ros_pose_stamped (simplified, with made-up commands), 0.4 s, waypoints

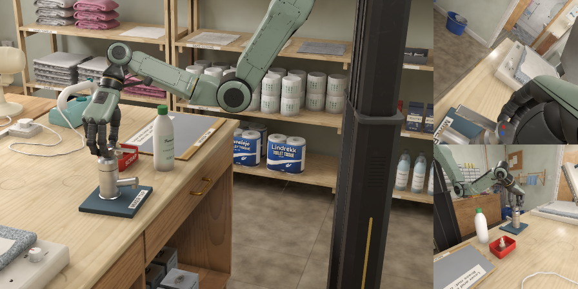R 625 88 164, 0 2 -100, 37 93 2, 30, tips 19 30 148, 30 80 150, 7 79 149, -14 52 67. Camera 305 1645 850, 1 -92 -40, -100 -1 1
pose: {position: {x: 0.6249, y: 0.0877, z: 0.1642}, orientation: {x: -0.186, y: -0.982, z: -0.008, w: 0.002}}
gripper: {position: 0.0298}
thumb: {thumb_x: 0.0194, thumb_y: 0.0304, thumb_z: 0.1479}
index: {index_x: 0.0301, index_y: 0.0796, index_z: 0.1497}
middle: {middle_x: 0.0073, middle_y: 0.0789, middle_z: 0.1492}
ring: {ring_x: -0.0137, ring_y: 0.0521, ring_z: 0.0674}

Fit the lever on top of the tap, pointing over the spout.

pose: {position: {x: 0.6243, y: 0.0876, z: 0.1422}, orientation: {x: -0.186, y: -0.982, z: -0.007, w: 0.003}}
gripper: {position: 0.0147}
thumb: {thumb_x: 0.0243, thumb_y: 0.0737, thumb_z: 0.1300}
index: {index_x: 0.0274, index_y: 0.0567, index_z: 0.1417}
middle: {middle_x: 0.0069, middle_y: 0.0579, middle_z: 0.1400}
ring: {ring_x: -0.0137, ring_y: 0.0522, ring_z: 0.0675}
